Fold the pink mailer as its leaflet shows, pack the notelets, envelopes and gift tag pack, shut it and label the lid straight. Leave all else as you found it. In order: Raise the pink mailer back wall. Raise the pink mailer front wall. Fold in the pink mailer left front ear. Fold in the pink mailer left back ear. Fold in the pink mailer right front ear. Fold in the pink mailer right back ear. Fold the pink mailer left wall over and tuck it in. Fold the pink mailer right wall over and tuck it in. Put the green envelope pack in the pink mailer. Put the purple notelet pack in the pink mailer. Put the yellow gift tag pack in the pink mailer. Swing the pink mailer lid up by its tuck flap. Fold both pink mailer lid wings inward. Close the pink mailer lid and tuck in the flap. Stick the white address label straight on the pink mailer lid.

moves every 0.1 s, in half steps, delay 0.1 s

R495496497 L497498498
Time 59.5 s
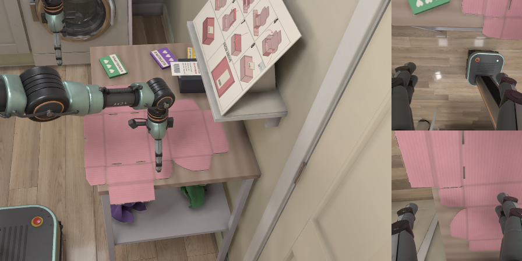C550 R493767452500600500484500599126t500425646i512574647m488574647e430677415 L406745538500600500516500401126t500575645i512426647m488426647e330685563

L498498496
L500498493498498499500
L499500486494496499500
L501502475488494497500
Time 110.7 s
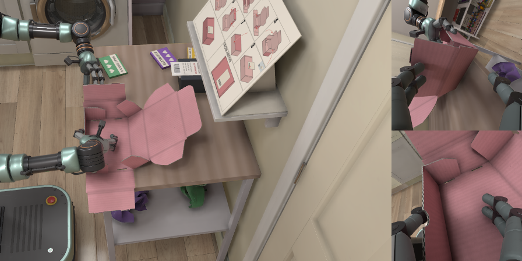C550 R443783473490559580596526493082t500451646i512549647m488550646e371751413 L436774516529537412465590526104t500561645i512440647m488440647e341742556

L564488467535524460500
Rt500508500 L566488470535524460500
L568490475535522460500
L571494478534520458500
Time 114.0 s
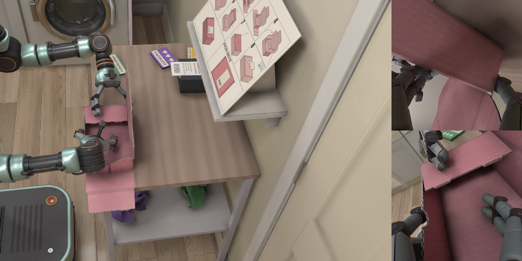C550 R443783473490559580596526493083t500449646i512549647m488549646e371751413 L455775496527549417583533546104t500562645i512441647m488440647e362751530

L505512512516468511500t500496501
Rm500525497 L506510514517464512500t500498501i500502501m500501500
Rt500506500 L500512513513468519500t500501500i500508501m500505500
L495514509508470530500i500510502
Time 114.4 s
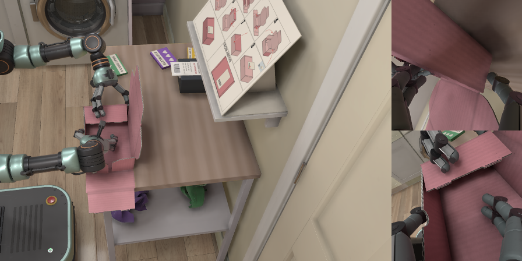C550 R443783473490559580596526493083t500450646i512549647m488549646e371751413 L456776499538559428569533564105t500559646i512434645m488441647e357752527

L493516504503472539500i500515501m500505500
L491514502501472540500i500510501m500505500
L491514502501474540500t500501500i500503501m500505500
Rt500505500 L491512502501474538500m500505500
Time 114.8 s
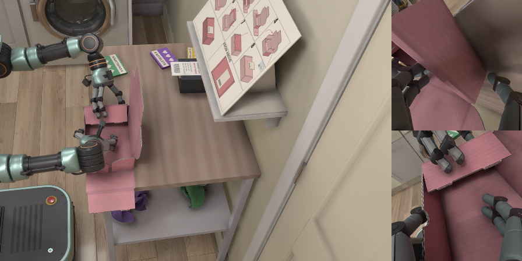C550 R443783473490559580596526493082t500450646i512549647m488550646e371751413 L452779499533569436546548575100t500561646i512440645m488447647e357752523

L492510500501474540500m500505500
L490508497501474540500m500505500
L490510497501476540500m500505500
Rt500504500 L489512497500474542500t500498500i500504501m500502500
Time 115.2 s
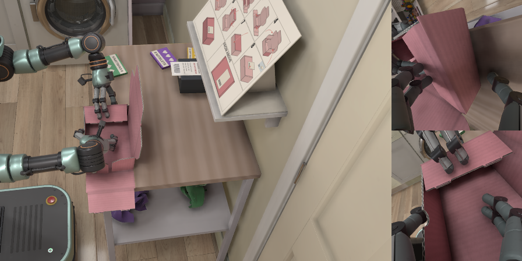C550 R443783473490559580596526493082t500450646i512549647m488549646e371751413 L450780499525577440519556580097t500559646i512439646m488452646e360752519

L489512497499474544500t500494500i500507501m500504500
L491512495499474544500t500496500i500506501
L497510497501482532500t500496500i500506500m500506500
L502508499502490515500t500497500i500504500m500506500
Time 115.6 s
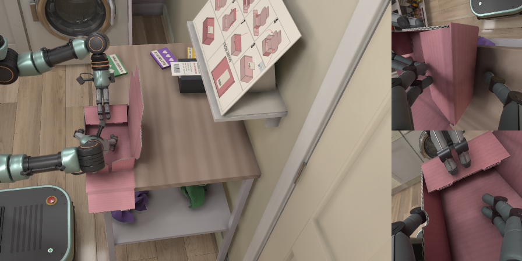C550 R443783473490559580596526493083t500449645i512549647m488549647e371751413 L447781498512582443489558581087t500553646i512445647m488453646e365751516

L506508500505496506500t500497500i500504500m500506501
Rm500525496 L506508500t500497500i500504500m500507501
Rt500504500 L506510500505498504500t500496500i500504500m500507501
L506510500508498502500t500496500i500504500m500507500
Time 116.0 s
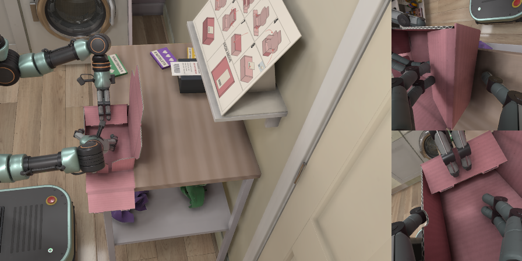C550 R443783473490559580596526493083t500449645i512549647m488549646e371751413 L447781498510583445486556582079t500549646i512450647m488457646e366751514

Rm500525496 L506512500508500502500t500496500i500504500m500507500
L506512500510500503500i500504500m500506500
L505514504504498501500t500497500i500504500m500506500
L505512506496498501500t500497500i500504500m500506500
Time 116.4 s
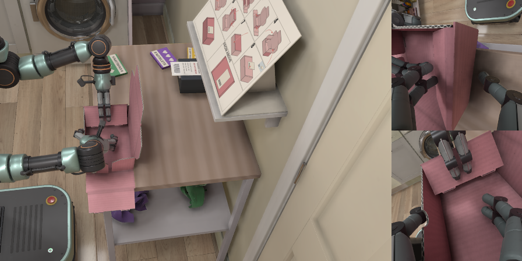C550 R443783473490559580596526493083t500449645i512549647m488549646e371751413 L447783498509586450486551585069t500544646i512454647m488462646e367751511

Rm500526497 L504514507496498501500t500496500i500505500m500508500
L504516507501498502500t500496500i500505500m500509500
L505516504506498502500t500497500i500505500m500509500
L504516501508498502500t500497499i500505499m500510499
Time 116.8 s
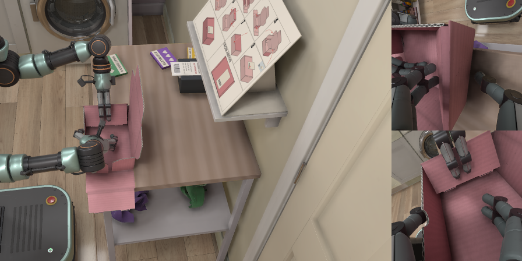C550 R443783473490559580596526493083t500449645i512549647m488550646e371751413 L447784499509586449485552584058t500537645i512459647m488464647e366751513

L503516503510498503500t500496500i500506499m500511499
L505516506510498503500t500495500i500507500m500511499
L505516506t500495500i500507500m500511499
L505516506t500495499i500507499m500512498
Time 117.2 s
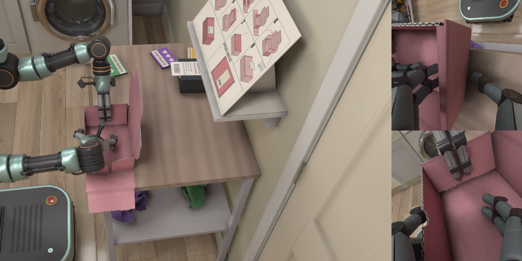C550 R443783473490559580596526493083t500449645i512549647m488549647e371751413 L447785500509589455485546588044t500531644i512466646m488472646e367750509

Rm500526496 L505514506501498502500t500494499i500508499m500512498
Lt500494500i500508499m500512498
Lt500494500i500507499m500511498
Rt500504501 Lt500494499i500507499m500512498
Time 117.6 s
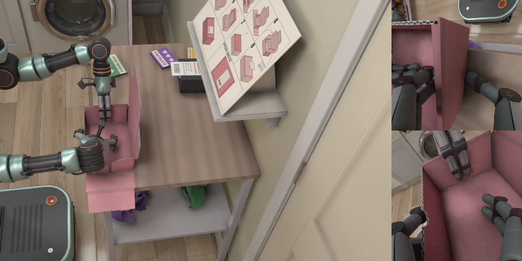C550 R443783473490559580596526493083t500449645i512549647m488549647e371751413 L447786500508589455484545588029t500523643i512475645m488479645e367750509

L505506506494500500500t500493499i500507499m500513498
L503504509484500497500t500493498i500507499m500514497
R499532498495500511500 L503502511478498497500t500492498i500506499m500515497
L502500513474498496500t500491497i500508498m500517495
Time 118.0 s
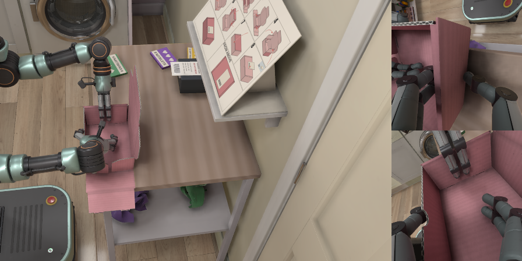C550 R443783473490559580596526493083t500449646i512549647m488549647e371751413 L447786500509585449486552584021t500518643i512479645m488481646e366751513

Rt500504500 L503500511480498498500t500490497i500509497m500519494
Lt500490497i500510497m500520494
Rm500527496 Lt500489496i500511496m500520493
Lt500487496
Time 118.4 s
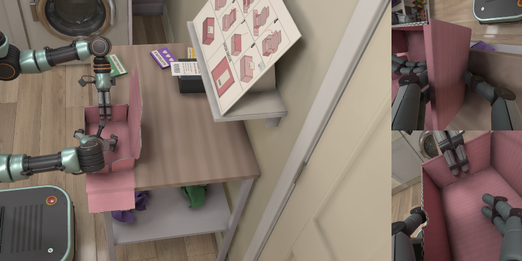C550 R443783473490559580596526493083t500449646i512549647m488549647e371751413 L447786500510579440486561578017t500517643i512482645m488484647e364752521

Lt500486495i500510497m500519493
L505500506498498499500t500485494i500510496m500520492
L505500506494498498500t500484493i500511496m500521492
L504498507490498499500t500483492i500511496
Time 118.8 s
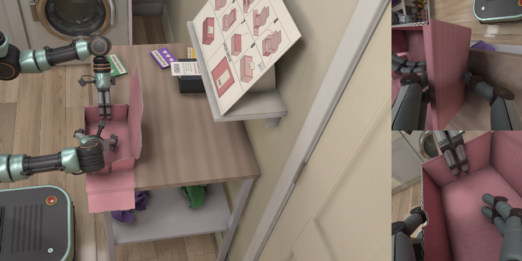C550 R443783473490559580596525493083t500449646i512549647m488549647e371751414 L447786500511578439486562577014t500516643i512485645m488486647e364752521

L504498507492500500500t500482492i500511496m500521491
Rt500503499m500527495
Lt500480491i500512496m500522491
hold
Rt500504500m500528495 L503500505498498499500t500479490i500513495m500523490
